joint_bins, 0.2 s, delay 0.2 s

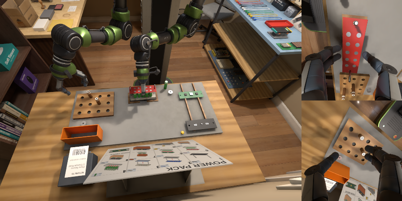R joints 33 5 113 -11 -79 -164, 455 -488 163, 0 0 -100, -63 77 0, 64, tips 0 -41 146, 12 40 147, -12 39 147. L joints -53 16 87 -31 -78 -127, 436 -167 97, -1 -1 -100, 100 0 -1, 51, tips 0 35 145, 12 -34 146, -12 -34 146. Torso joints 693. Base. Camera 900 -199 688, -54 9 -84, 12 99 3

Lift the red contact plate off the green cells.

128 128 128 128 128 128 129 128 128 128 128 128 128 128 128 128 128 128 128 128 128 128 105 128 128 128 128 128 128 128 128 128 128 128 128 128
